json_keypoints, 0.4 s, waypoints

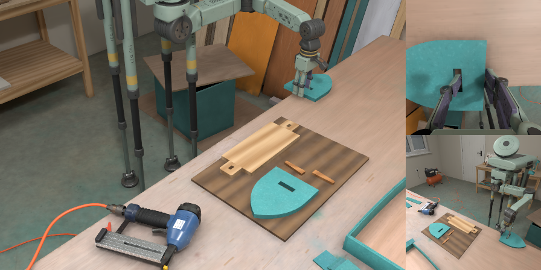R 546 396 20, 0 0 -100, 24 -97 0, 49. Base. Camera 1633 -674 884, -70 40 -59, 50 87 0
{"arm": {"points": [546.0, 396.6, 139.9, 537.6, 429.9, 19.9, 554.4, 362.9, 20.0]}, "base": [0.0, 0.0, 0.000]}

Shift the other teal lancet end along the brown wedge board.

{"arm": {"points": [545.9, 396.5, 207.5, 537.6, 429.8, 87.4, 554.4, 362.9, 87.5]}, "base": [0.1, 0.0, 0.000]}
